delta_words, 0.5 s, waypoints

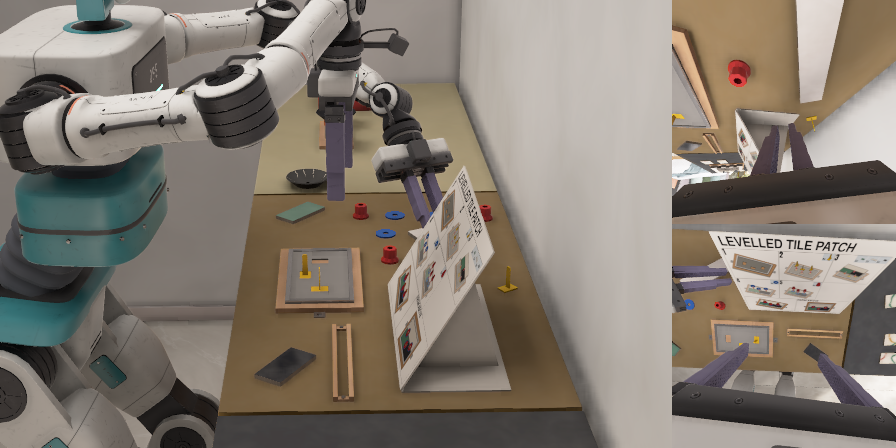R 0 573 1555, 0 100 0, -9 0 -100, 128. L 166 748 1739, 29 70 -65, 91 1 41, 18. Base. Camera 822, 0 39 92, 100 1 0

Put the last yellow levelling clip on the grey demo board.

R right 0 L right 90 down 16 near 30 tipnear 5 ccw 8 tipright 3 B499500500
